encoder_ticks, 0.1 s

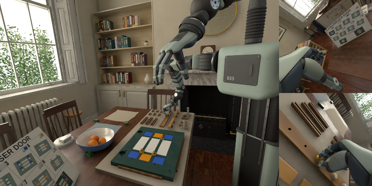R joints 91 82 -35 93 -56 32 -41, 77 -607 49, -2 0 -100, 65 -76 -1, 6, tips 13 28 104, 20 46 105, 5 48 105, -8 34 52. L joints 157 0 30 95 29 -25 3, 554 71 484, 0 0 -100, -100 0 0, 81, tips 13 10 103, 18 -89 104, 3 -89 105, -11 -90 102. Torso joints 824. Base. Camera 802 386 539, -42 -88 -23, -90 44 -6
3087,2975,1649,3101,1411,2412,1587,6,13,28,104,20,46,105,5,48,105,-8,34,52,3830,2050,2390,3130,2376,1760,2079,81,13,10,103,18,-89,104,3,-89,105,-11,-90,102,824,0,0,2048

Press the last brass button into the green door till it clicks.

3087,2977,1651,3100,1412,2411,1586,0,13,38,101,18,41,103,5,43,103,-8,34,49,3831,2049,2390,3130,2376,1760,2079,81,13,10,103,18,-89,104,3,-89,105,-11,-90,102,824,0,0,2048
